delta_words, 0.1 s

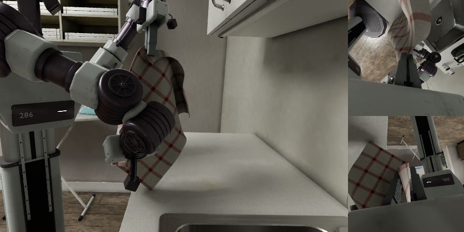R -132 235 548, -41 58 71, -87 0 -50, 22. L -67 -22 646, -1 96 -27, 52 -22 -83, 3. Camera 376, 1 21 98, 100 -3 0

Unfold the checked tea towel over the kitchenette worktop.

R right 0 close 22 L right 0 tipaway 0 close 3
